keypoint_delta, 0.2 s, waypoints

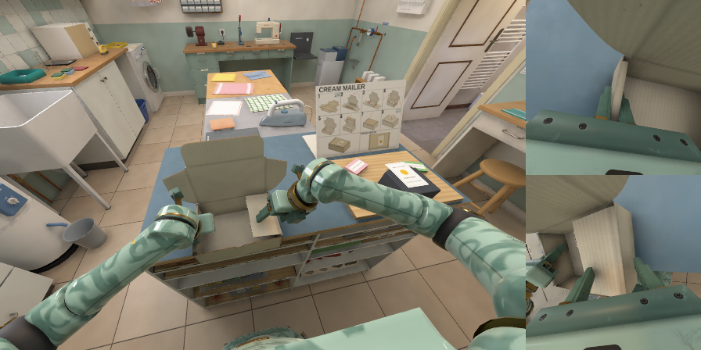R 26 444 263, -47 88 11, 86 43 26, 70. L -193 495 267, -11 86 49, 98 1 21, 9. Base. Head -12 46. Camera 525, 0 72 70, 100 0 0

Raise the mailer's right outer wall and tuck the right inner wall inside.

R468505500546531552552485548 L500500501496501497505501499 B500500500
